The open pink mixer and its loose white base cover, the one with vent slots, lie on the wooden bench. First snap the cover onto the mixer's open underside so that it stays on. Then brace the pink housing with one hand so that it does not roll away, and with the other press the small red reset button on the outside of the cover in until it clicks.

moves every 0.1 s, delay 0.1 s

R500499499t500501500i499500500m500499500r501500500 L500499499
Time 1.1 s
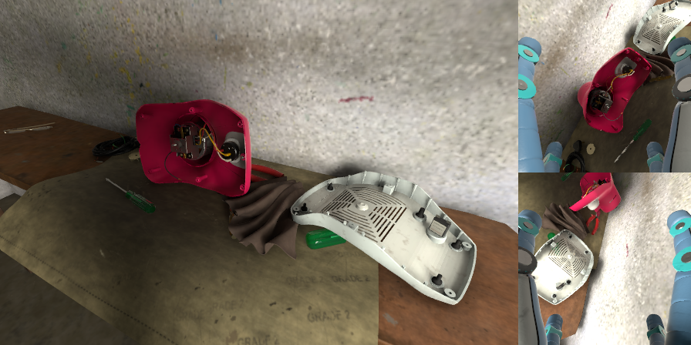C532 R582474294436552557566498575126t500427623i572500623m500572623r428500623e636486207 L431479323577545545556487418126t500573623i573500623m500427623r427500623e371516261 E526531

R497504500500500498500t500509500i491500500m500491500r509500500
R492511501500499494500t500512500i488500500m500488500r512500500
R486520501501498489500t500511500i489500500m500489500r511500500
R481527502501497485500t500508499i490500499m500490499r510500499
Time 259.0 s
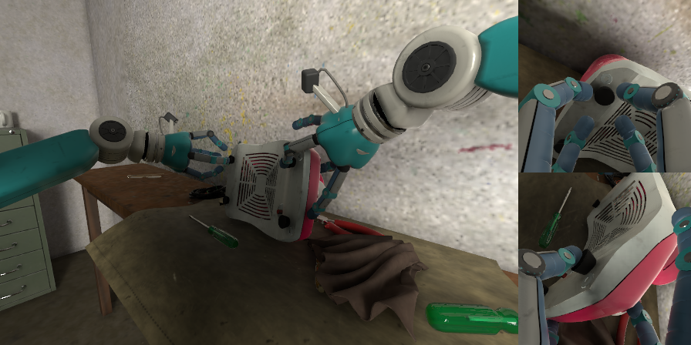C513 R518521349452554569587521545055t500466623i575500622m500534623r422500620e577490248 L476521389584522550522403507033t500523623i523500623m500477623r477500623e392529303 E544512

L503504468
L509507463500502500500
L512508464500504499500
L514509465500505499500e496505484
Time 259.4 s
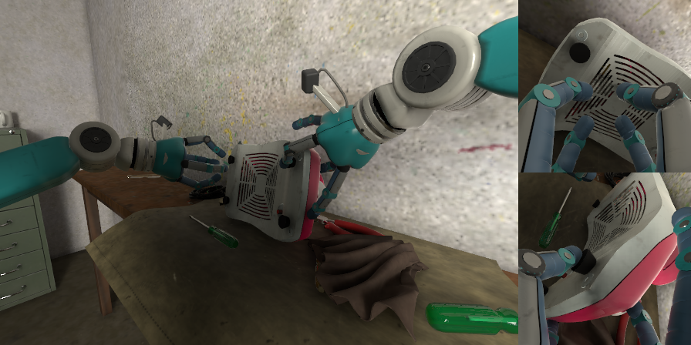C513 R518521349452554569587521545055t500466623i575500622m500534623r422500620e577490248 L480525375585522548521403506033t500523623i523500623m500477623r477500623e389531294 E544512

L516510466500507499500
L517509466500508499500
L517510466500508499500
L517510467500508499500
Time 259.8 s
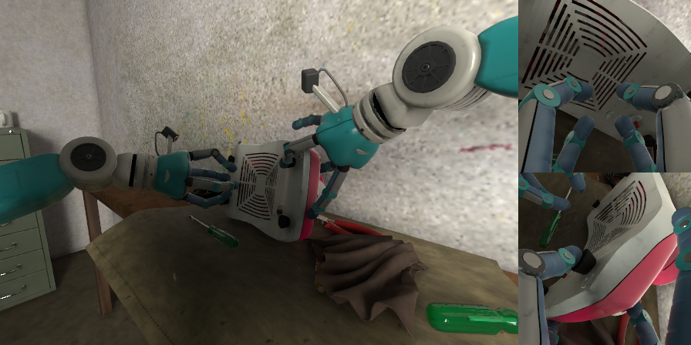C513 R518521349452554569587521545055t500466623i575500622m500534623r422500620e577490248 L486529361589521540521402504033t500523623i523500623m500477623r477500623e388533290 E544512

L517509468500508499500
L514507472500506499500
L511506478500505500500
L508504484500504500500
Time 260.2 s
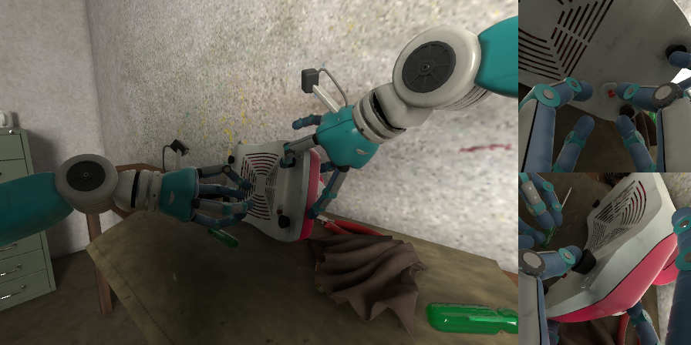C513 R518521349452554569587521545055t500466623i575500622m500534623r422500620e577490248 L494534347593520530520402502033t500523623i523500623m500477623r477500623e389536285 E544512

L505502489500503500500
L503500494
hold
L500499499
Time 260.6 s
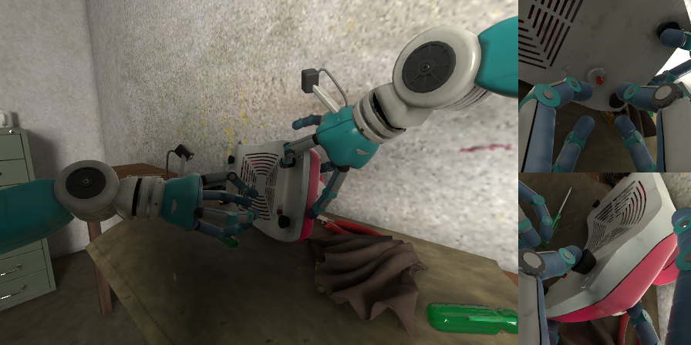C513 R518521349452554569587521545055t500466623i575500622m500534623r422500620e577490248 L496535344594520527520402501033t500523623i523500623m500477623r477500623e389537284 E544512

hold
hold
Lt500497502i499500502m500501502r501500502
Lt500478499i500500505m500503505r502500505
